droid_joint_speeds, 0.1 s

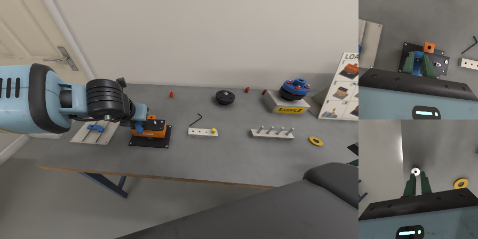R joints 128 128 -97 126 -94 94 -91, 197 -572 53, 1 0 -100, 100 -2 1, 13. L joints 133 27 -107 112 -112 64 74, 543 53 107, 51 -17 -84, -31 -95 0, 21. Torso joints 402. Base. Head -14 47. Camera 193 -19 447, 66 -16 -73, -24 -97 0

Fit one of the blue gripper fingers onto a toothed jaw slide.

[0.00, 0.00, 0.00, 0.00, 0.00, 0.00, 0.00, 0.88, -0.07, -0.01, -0.03, 0.03, -0.15, -0.02, 0.09, 1.00, 0.000, 0.000, 0.000, 0.00, 0.00, 0.00]
